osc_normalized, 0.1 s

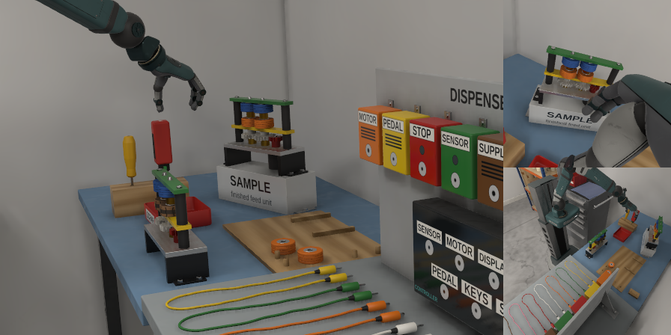R 618 284 1102, 5 41 -91, 100 -7 3, 62, tips 15 8 125, 21 85 126, 4 85 125. Base. Camera 59 -1483 1320, 38 90 -20, 92 -40 -6

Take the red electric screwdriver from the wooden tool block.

[0.006, 0.148, -0.024, 0.016, 0.000, 0.025, -0.28, 0.000, 0.000, 0.000, 0.000, 0.000, 0.000, 0.000, 0.000, 0.000, 0.000, 0.000, 0.000]
